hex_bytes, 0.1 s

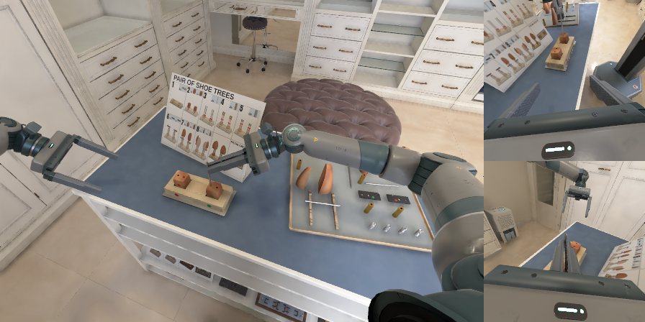R -90 515 467, -93 35 -12, -12 0 99, 5. L -425 545 475, 79 62 2, 2 0 -100, 128. Base. Head -19 46. Camera 679, 0 72 69, 100 0 0

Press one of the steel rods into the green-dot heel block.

7E780080C800800800FFF800800800800800800000800800800800800
